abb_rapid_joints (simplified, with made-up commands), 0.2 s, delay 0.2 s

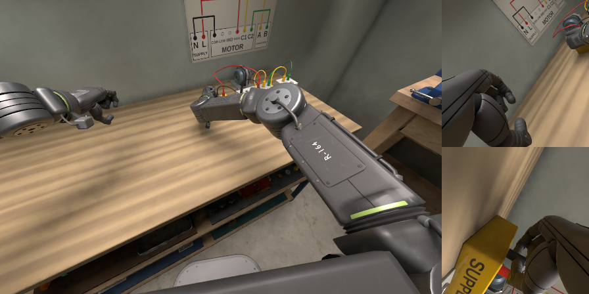R joints 93 -2 -130 52 -153 59 -144, 754 -86 50, 56 -78 -28, 81 58 0, 0, tips 11 31 88, 15 49 91, 6 37 52, -8 36 47, -18 35 43. L joints 126 73 -120 126 53 -43 58, 530 240 166, 38 -10 -92, -89 24 -39, 14, tips 14 -21 90, 15 -58 92, 5 -37 63, -8 -33 55, -18 -33 50. Torso joints 583. Base. Head -8 50. Camera 126 -7 450, 64 -9 -77, -14 -99 0
T_ROB_R: MoveAbsJ [92.5,-1.5,-129.6,52.1,-152.5,59.0,-144.5], v10, fine, tool0;
T_ROB_R: g_MoveTo 0.0;
T_ROB_R: Set_thumb [10.5,31.0,88.3];
T_ROB_R: Set_index [15.3,48.5,91.4];
T_ROB_R: Set_middle [5.5,37.5,52.5];
T_ROB_R: Set_ring [-8.5,35.7,47.2];
T_ROB_R: Set_little [-18.1,34.7,43.1];
T_ROB_L: MoveAbsJ [125.6,72.6,-120.3,125.9,53.4,-43.3,57.5], v10, fine, tool0;
T_ROB_L: g_MoveTo 13.6;
T_ROB_L: Set_thumb [14.1,-21.2,90.4];
T_ROB_L: Set_index [14.6,-57.9,91.8];
T_ROB_L: Set_middle [4.7,-36.9,62.5];
T_ROB_L: Set_ring [-8.4,-33.4,55.0];
T_ROB_L: Set_little [-18.1,-33.3,49.8];
Set_torso [583.4];
Set_base [0.0,0.0,0.0];
Set_head [-7.9,50.0];

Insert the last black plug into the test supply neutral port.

T_ROB_R: MoveAbsJ [92.8,-1.2,-129.8,52.6,-152.2,58.9,-144.9], v30, fine, tool0;
T_ROB_R: Set_thumb [10.9,30.5,88.3];
T_ROB_R: Set_index [15.3,48.6,91.4];
T_ROB_R: Set_middle [5.5,37.5,52.4];
T_ROB_R: Set_ring [-8.6,35.8,46.8];
T_ROB_R: Set_little [-17.8,34.7,43.2];
T_ROB_L: MoveAbsJ [125.7,72.3,-120.2,125.8,53.6,-43.4,57.5], v10, fine, tool0;
T_ROB_L: g_MoveTo 13.7;
T_ROB_L: Set_index [14.6,-57.9,91.9];
T_ROB_L: Set_middle [4.7,-37.0,62.7];
T_ROB_L: Set_little [-17.8,-33.3,49.3];
Set_base [0.1,-0.2,0.0];
